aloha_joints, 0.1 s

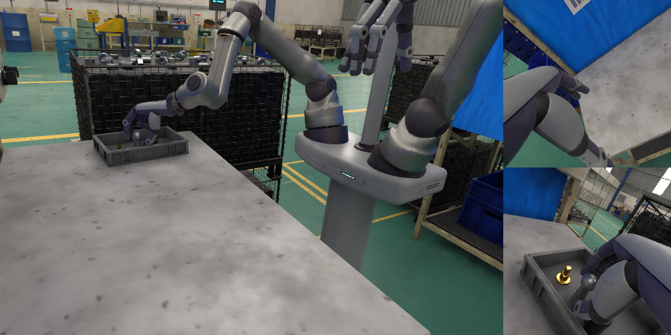R joints -5 48 107 -114 58 154, 672 -260 49, 34 -13 -93, 55 -78 31, 40, tips 17 23 137, 25 80 138, 6 80 137, -11 31 88. L joints -3 2 89 -23 53 4, 470 377 350, 0 0 -100, -100 0 0, 106, tips 17 12 136, 28 -115 137, 6 -116 138, -18 -116 134. Camera 939 746 405, -51 -76 -39, -84 53 6
[-0.061, 0.028, 1.558, -0.395, 0.932, 0.077, 1.00, 0.017, 0.012, 0.136, 0.028, -0.115, 0.137, 0.006, -0.116, 0.138, -0.018, -0.116, 0.134, -0.085, 0.833, 1.870, -1.993, 1.015, 2.690, 0.38, 0.017, 0.023, 0.137, 0.025, 0.080, 0.138, 0.006, 0.080, 0.137, -0.011, 0.031, 0.088]

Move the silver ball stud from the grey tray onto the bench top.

[-0.061, 0.028, 1.558, -0.395, 0.933, 0.077, 1.00, 0.016, 0.012, 0.136, 0.028, -0.115, 0.137, 0.005, -0.116, 0.138, -0.018, -0.116, 0.134, -0.080, 0.840, 1.872, -2.005, 1.016, 2.702, 0.39, 0.017, 0.023, 0.137, 0.025, 0.080, 0.138, 0.005, 0.080, 0.138, -0.011, 0.031, 0.088]
